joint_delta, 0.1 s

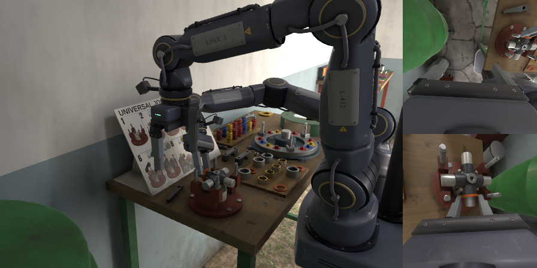R joints -2 80 58 58 -39 85 -135, 469 127 941, -47 36 -81, -1 91 42, 40. L joints -2 4 -12 97 -19 75 -5, 388 348 1097, 0 0 -100, 1 -100 0, 110. Torso joints 532. Base. Camera -25 840 1375, 54 -77 -34, -82 -58 1

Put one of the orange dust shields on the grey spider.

R499501500499503503503510 L499496501505499496502460 B500500500
